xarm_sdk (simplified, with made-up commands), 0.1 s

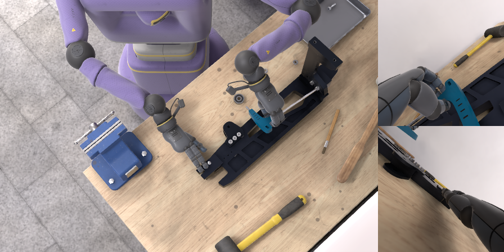R 671 169 -12, 33 25 -91, 73 54 41, 26, tips 51 88 63, 26 130 85, 7 130 85. L 588 418 99, 21 13 -97, -69 -68 -24, 11, tips 17 -25 105, 26 -52 106, 7 -52 106. Camera 1175 323 1672, -33 -9 -94, -4 100 -8
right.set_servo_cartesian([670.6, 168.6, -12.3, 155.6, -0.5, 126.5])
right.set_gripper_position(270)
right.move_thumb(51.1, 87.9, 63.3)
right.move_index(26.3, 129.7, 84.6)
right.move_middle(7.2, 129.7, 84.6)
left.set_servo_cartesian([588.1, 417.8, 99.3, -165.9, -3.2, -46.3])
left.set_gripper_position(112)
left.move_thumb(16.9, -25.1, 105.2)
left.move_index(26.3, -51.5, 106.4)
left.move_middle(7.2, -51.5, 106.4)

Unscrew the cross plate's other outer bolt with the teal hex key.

right.set_servo_cartesian([669.1, 164.4, -27.2, 159.0, -0.5, 125.8])
right.set_gripper_position(113)
right.move_thumb(51.1, 88.7, 63.5)
right.move_index(21.3, 115.5, 97.8)
right.move_middle(2.2, 115.9, 97.4)
left.set_servo_cartesian([591.9, 421.2, 102.8, -146.7, -7.2, -44.3])
left.set_gripper_position(0)
left.move_thumb(20.5, -61.1, 87.2)
left.move_index(26.3, -26.9, 91.6)
left.move_middle(7.2, -35.7, 98.4)
